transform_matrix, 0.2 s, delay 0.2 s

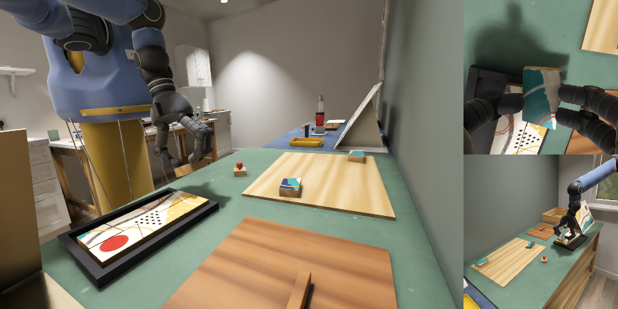R 611 -367 100, 30 -6 -95, 95 5 30, 36, tips 0 -30 159, 15 28 160, -15 28 160. Camera 929 -769 242, -43 87 -25, 90 42 -7
matrix: -0.025 0.952 0.304 0.611 0.997 0.047 -0.063 -0.367 -0.074 0.302 -0.951 0.100; gripper: 0.036; thumb: 0.000 -0.030 0.159; index: 0.015 0.028 0.160; middle: -0.015 0.028 0.160

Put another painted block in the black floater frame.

matrix: 0.186 0.982 0.014 0.545 0.983 -0.186 -0.004 -0.409 -0.001 0.015 -1.000 0.069; gripper: 0.021; thumb: 0.000 -0.023 0.156; index: 0.015 0.024 0.159; middle: -0.015 0.024 0.159
